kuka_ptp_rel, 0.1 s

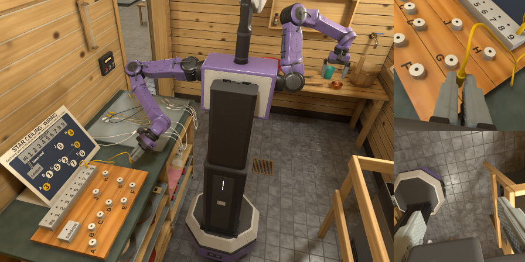R joints 156 -15 -55 116 53 -77 -43, 347 -472 361, 0 0 -100, 0 -100 0, 94. L joints 119 95 -86 130 -37 90 -135, -321 421 130, -62 50 -61, 63 78 -1, 11. Torso joints 835. Base. Camera -1139 -112 1023, 76 20 -62, 26 -96 1

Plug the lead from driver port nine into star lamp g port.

R: PTP_REL {A1 0.04, A2 -0.02, A3 -0.02, A4 0.05, A5 -0.01, A6 0.00, A7 -0.03}
L: PTP_REL {A1 0.00, A2 0.27, A3 0.15, A4 -0.17, A5 0.26, A6 -0.01, A7 -0.11}
L: GRIP(0.0)
